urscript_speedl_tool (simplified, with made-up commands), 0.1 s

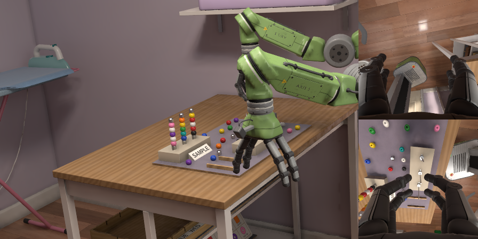R 202 495 1979, 0 100 1, 88 1 -48, 25, tips 18 -20 147, 18 20 147, -18 20 146, -18 -21 147. L 148 518 1324, 0 100 1, -68 -1 73, 126, tips 18 74 147, 18 -74 147, -18 -74 147, -18 74 147. Base. Camera 676, -3 27 96, 99 11 0

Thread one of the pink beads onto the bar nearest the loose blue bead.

right: speedl(in_tool([0.000, -0.018, 0.011, 0.00, 0.00, 0.00]), a=5)
right: rq_move(205)
right: set_thumb([0.000, 0.000, 0.000])
right: set_index([0.000, 0.000, 0.000])
right: set_middle([0.000, 0.000, 0.000])
right: set_ring([0.000, 0.000, 0.000])
left: speedl(in_tool([0.005, 0.016, 0.005, 0.00, 0.00, 0.00]), a=5)
left: rq_move(0)
left: set_thumb([0.000, 0.000, 0.000])
left: set_index([0.000, 0.000, 0.000])
left: set_middle([0.000, 0.000, 0.000])
left: set_ring([0.000, 0.000, 0.000])
set_base([0.189, -0.087, -0.50])
